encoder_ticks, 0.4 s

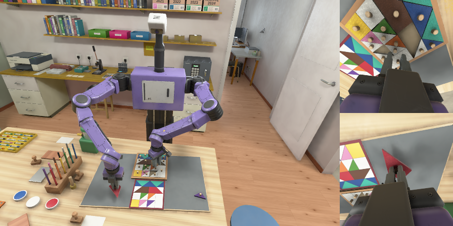R joints 85 36 63 83 -72 -71 67, 531 -199 68, 0 0 -100, 2 -100 0, 10. L joints 90 14 56 106 -82 -67 -24, 363 9 69, 0 -1 -100, -68 73 0, 23. Torso joints 805. Base. Camera 1161 67 907, -86 1 -51, -1 100 4
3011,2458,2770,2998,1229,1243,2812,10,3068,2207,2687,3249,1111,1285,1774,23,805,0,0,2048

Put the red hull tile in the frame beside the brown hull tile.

3025,2431,2753,3208,1132,1228,2873,7,3079,2402,2685,3229,1138,1289,1324,23,805,0,0,2048
